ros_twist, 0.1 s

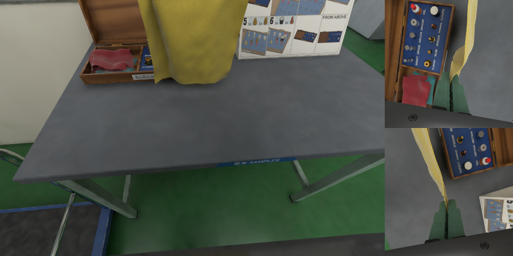R 643 -141 276, 23 16 -96, 97 0 24, 2. L 642 79 276, 23 -20 -95, -97 1 -24, 2. Base. Head -4 53. Camera 231 -5 353, 60 -4 -80, -7 -100 0

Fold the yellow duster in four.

right_twist: {linear: {x: 0.017, y: 0.015, z: -0.014}, angular: {x: -0.05, y: -0.08, z: 0.01}}
right_gripper: {position: 0.000}
left_twist: {linear: {x: 0.010, y: 0.022, z: -0.014}, angular: {x: 0.05, y: 0.00, z: -0.01}}
left_gripper: {position: 0.000}
cmd_vel: {linear: {x: 0.000, y: 0.000}, angular: {z: 0.00}}
head: {pan: 0.00, tilt: 0.00}
